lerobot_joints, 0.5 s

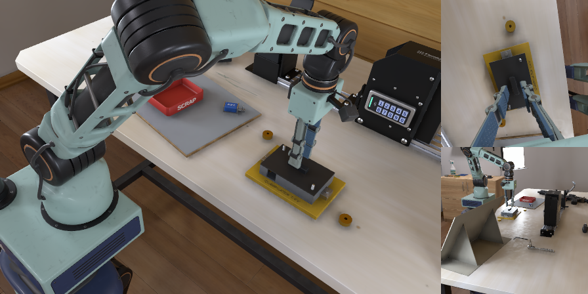R joints 86 37 70 102 -37 68 -96, 409 -270 92, 0 1 -100, -100 -1 0, 30. Torso joints 382. Base. Camera -205 -543 697, 57 46 -68, 65 -76 4
{"j1.pos": 86.4, "j2.pos": 37.1, "j3.pos": 69.8, "j4.pos": 102.3, "j5.pos": -36.6, "j6.pos": 68.0, "j7.pos": -95.8, "grip.pos": 22, "t1.pos": 381.9, "forward.pos": 0.0, "left.pos": 0.0, "turn_left.pos": 0.0}

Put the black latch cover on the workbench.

{"j1.pos": 85.6, "j2.pos": 38.7, "j3.pos": 68.9, "j4.pos": 104.0, "j5.pos": -39.4, "j6.pos": 65.7, "j7.pos": -93.6, "grip.pos": 22, "t1.pos": 381.6, "forward.pos": 0.0, "left.pos": 0.0, "turn_left.pos": 0.0}
